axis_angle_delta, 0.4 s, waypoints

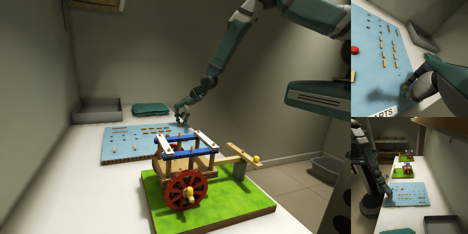R 456 431 45, 0 0 -100, 70 72 0, 3, tips 15 33 125, 16 59 126, 6 43 74. Base. Camera -305 714 326, 90 -30 -30, -30 -95 5

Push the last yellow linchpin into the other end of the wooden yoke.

position: -0.1 0.0 0.2; rotation: 0.65 0.00 0.76 0.3; gripper: 0.0; thumb: 0.1 0.9 -0.2; index: 0.1 -0.9 -0.3; middle: 0.0 0.0 -0.4
base: 0.0 0.0 0.0
